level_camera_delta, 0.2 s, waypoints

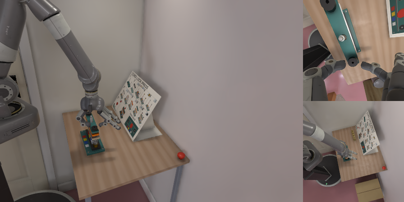R -240 605 840, 4 100 0, 100 -4 7, 39, tips 0 -33 158, 30 119 162, 0 30 160, -30 123 159. Base. Camera 1543, 4 46 89, 100 -9 0

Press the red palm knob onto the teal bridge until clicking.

R500494500500500500501t500500500i500505495m500500500r500502498 B500500500
